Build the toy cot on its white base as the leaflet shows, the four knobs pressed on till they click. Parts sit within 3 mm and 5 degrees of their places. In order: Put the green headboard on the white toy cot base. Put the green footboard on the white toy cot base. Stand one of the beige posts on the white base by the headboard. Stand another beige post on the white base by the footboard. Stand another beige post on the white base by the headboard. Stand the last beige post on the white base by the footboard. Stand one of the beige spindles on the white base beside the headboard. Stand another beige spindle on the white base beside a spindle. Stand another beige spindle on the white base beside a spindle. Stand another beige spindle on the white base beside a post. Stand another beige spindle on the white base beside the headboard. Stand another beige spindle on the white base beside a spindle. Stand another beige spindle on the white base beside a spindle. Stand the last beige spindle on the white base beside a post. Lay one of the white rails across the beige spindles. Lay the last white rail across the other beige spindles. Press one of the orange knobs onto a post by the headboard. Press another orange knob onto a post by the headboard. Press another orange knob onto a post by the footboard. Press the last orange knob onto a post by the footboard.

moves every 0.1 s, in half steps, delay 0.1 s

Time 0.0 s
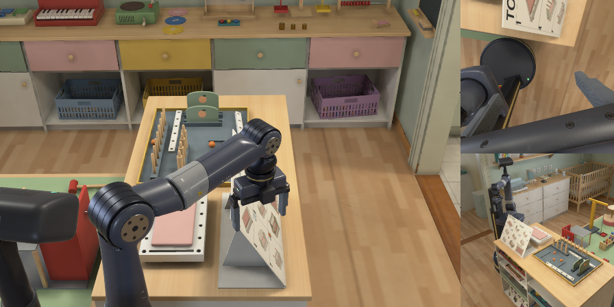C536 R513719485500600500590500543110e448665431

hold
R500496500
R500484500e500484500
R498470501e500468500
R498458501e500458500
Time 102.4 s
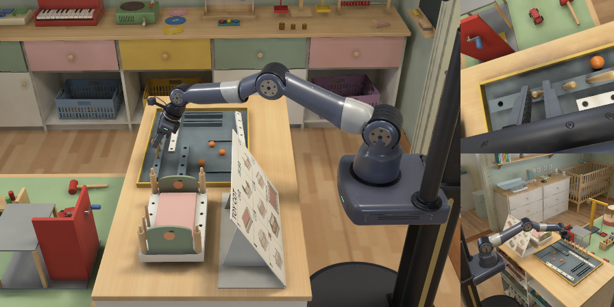C536 R424779653450587500501501600015e530701626

hold
hold
R503496500
R503474500
R503436500
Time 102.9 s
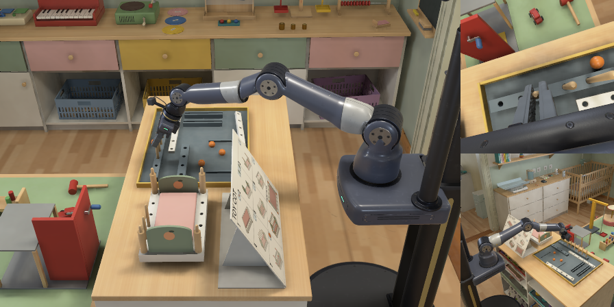C536 R424779653450587500501501600009e530701626

R504414482500498500500
R503414452502496499500
R504422426502496499500
R507430414500494500500
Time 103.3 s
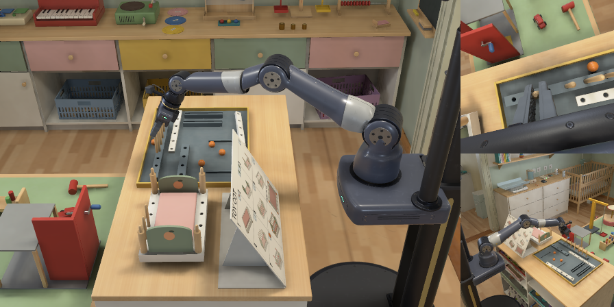C536 R424764648450587499499500600009e532692623

R508440408500494500500
R506446402500494500500
R504452401499494498500
R506454400499494498500
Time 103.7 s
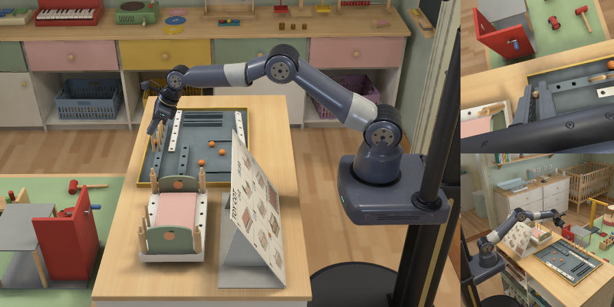C536 R425750628450587498495500600009e536680613

R508460398500492500500
R508466395500492500500
R507476391500492500500
R507484391500494500500
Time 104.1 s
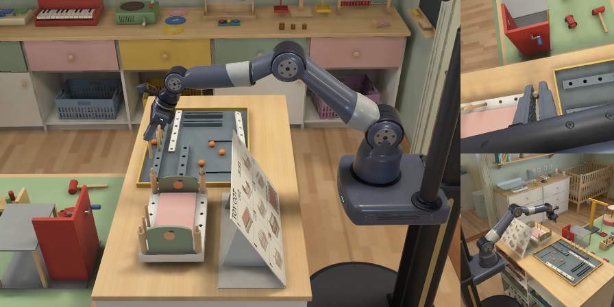C536 R427742606451587495490500600009e539673602

R507500394498494501500
R505514395498492501500
R505538408499492498500
R505566421
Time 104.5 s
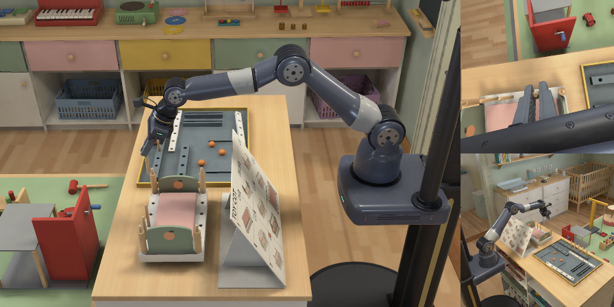C536 R428742583451587492485500599009e539672592

R504584446500496500500
R504592469
R503580488
R503560498
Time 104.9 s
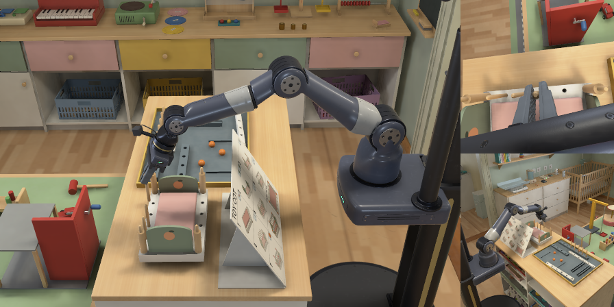C536 R428759570452587491482500598009e536678586

R502530503
R502510503
hold
hold
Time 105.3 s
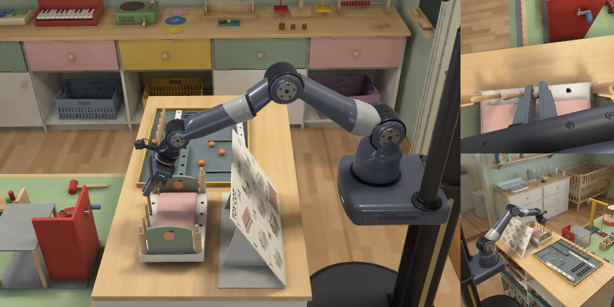C536 R428768569451587491482500598009e534681586

hold
R501500502
R502504503
R502508503
R504510502
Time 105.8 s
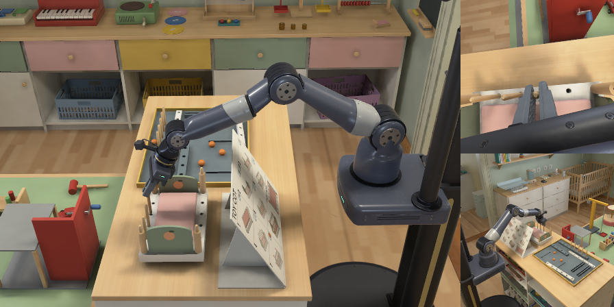C536 R428768570451587491482500598009e534682586

R503510500
R503510500
R501510502
R501510502
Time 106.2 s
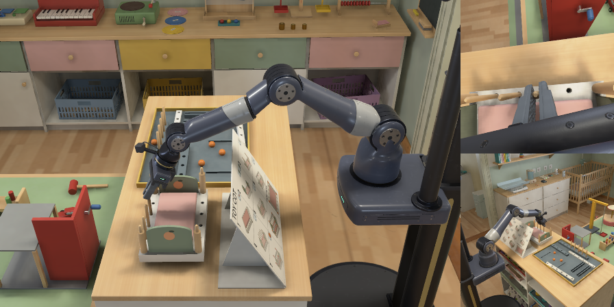C536 R429771569451587491482500598009e533683585

R501510502
R501508502
R503508500
R503508500
